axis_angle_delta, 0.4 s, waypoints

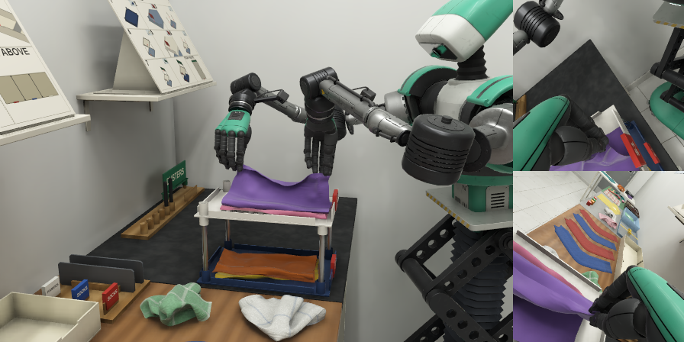R 583 -14 260, 4 12 -99, 28 95 13, 0, tips 12 43 125, 19 52 126, 5 49 125, -13 47 122, -28 49 109. L 380 46 260, 2 14 -99, 25 96 14, 0, tips 12 -48 124, 19 -52 126, 3 -50 126, -13 -47 122, -27 -49 109. Base. Camera 604 1191 556, -5 -97 -25, -100 5 0

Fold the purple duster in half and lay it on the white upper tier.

right position: 0.3 0.5 0.5; rotation: -0.51 0.05 -0.86 0.5; thumb: 0.4 1.8 -0.7; index: 0.1 -1.3 -0.5; middle: 0.0 -0.3 -0.2; ring: 0.0 0.0 0.0; little: 0.0 0.0 0.0
left position: 0.1 0.5 0.5; rotation: -0.96 0.27 -0.10 0.6; thumb: 0.5 -1.8 -0.7; index: 0.1 1.4 -0.5; middle: 0.1 0.6 -0.3; ring: 0.0 0.0 0.0; little: 0.0 0.0 0.0
base: 0.0 0.1 0.0
